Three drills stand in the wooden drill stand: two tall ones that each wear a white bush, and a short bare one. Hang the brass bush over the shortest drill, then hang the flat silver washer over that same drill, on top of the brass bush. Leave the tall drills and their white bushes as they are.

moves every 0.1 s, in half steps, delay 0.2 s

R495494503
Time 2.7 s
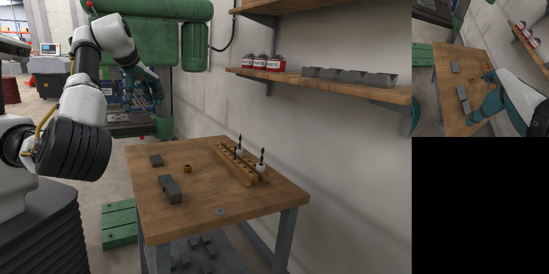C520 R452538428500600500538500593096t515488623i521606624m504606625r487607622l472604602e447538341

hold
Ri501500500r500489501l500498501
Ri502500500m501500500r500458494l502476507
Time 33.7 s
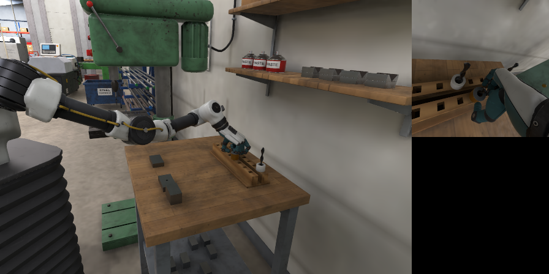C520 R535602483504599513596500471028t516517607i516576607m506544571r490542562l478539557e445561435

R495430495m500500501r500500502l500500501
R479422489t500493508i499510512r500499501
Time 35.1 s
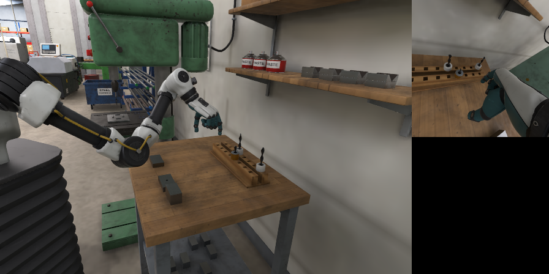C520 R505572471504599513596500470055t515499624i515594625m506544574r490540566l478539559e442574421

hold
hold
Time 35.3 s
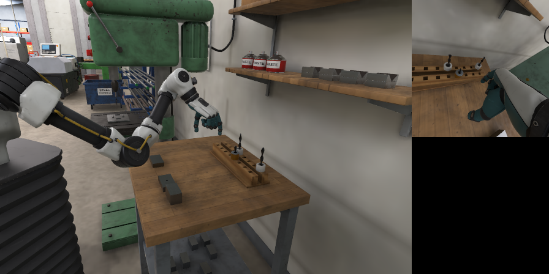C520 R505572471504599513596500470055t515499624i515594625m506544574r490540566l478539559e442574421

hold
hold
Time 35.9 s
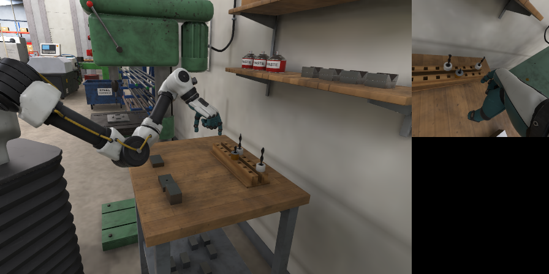C520 R505572471504599513596500470055t515499624i515594625m506544574r490540566l478539559e442574421

done
